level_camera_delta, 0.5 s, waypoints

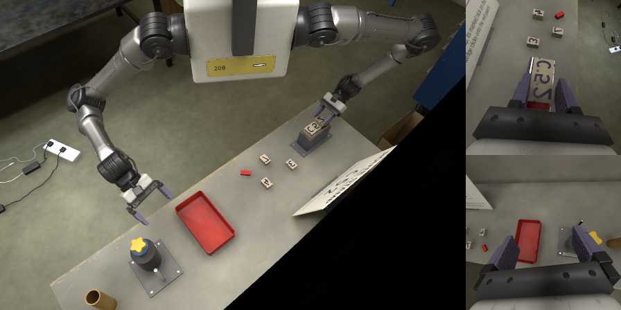R -228 933 388, 61 64 -47, -61 0 -80, 94. L 379 1105 868, -61 61 -50, -63 0 78, 43. Base. Camera 1251, 0 85 53, 100 0 0

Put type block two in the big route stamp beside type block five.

L500520500500500500490 B500500500
